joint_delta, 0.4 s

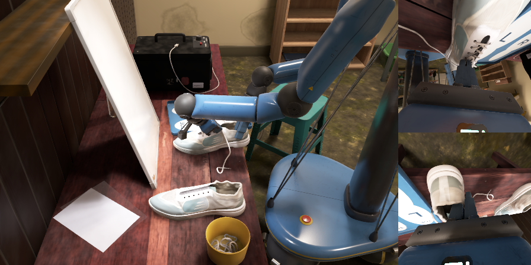R joints -39 -5 95 10 -64 2, 383 72 58, 24 39 -89, -58 79 19, 9. L joints 2 16 68 38 -105 -142, 456 97 88, -31 -61 -73, 65 -70 30, 2. Torso joints 497. Base. Camera 239 1090 825, 22 -77 -60, -96 -28 1

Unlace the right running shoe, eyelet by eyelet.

R499500494497505502491 L451488620475502561503 B500500500
